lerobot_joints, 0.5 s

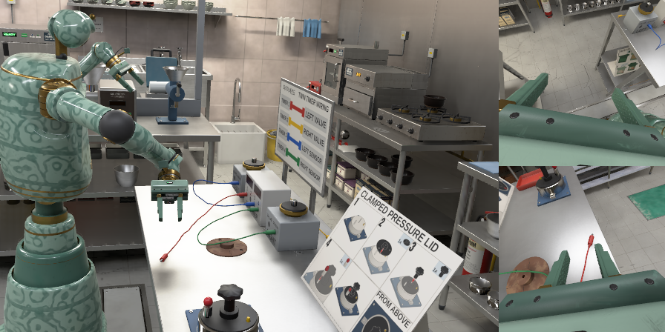R joints 96 62 -125 112 103 -141 28, 374 -504 96, -8 -84 -54, -100 10 -1, 44. L joints -27 59 75 125 -117 106 -55, 344 478 319, 69 -26 -68, -46 -88 -14, 110. Torso joints 352. Base. Camera 171 -1940 708, 28 91 -29, 96 -27 7
{"right_j1.pos": 96.4, "right_j2.pos": 62.4, "right_j3.pos": -124.7, "right_j4.pos": 112.1, "right_j5.pos": 102.7, "right_j6.pos": -141.0, "right_j7.pos": 27.9, "right_grip.pos": 40, "left_j1.pos": -26.8, "left_j2.pos": 58.6, "left_j3.pos": 74.5, "left_j4.pos": 124.5, "left_j5.pos": -116.8, "left_j6.pos": 106.2, "left_j7.pos": -55.1, "left_grip.pos": 100, "t1.pos": 351.7, "forward.pos": 0.0, "left.pos": 0.0, "turn_left.pos": 0.0}

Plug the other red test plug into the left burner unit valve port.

{"right_j1.pos": 89.9, "right_j2.pos": 63.3, "right_j3.pos": -122.1, "right_j4.pos": 103.4, "right_j5.pos": 97.5, "right_j6.pos": -131.0, "right_j7.pos": 22.4, "right_grip.pos": 40, "left_j1.pos": -26.8, "left_j2.pos": 58.6, "left_j3.pos": 74.6, "left_j4.pos": 124.5, "left_j5.pos": -116.9, "left_j6.pos": 106.2, "left_j7.pos": -55.1, "left_grip.pos": 100, "t1.pos": 351.7, "forward.pos": 0.0, "left.pos": -0.1, "turn_left.pos": 0.0}
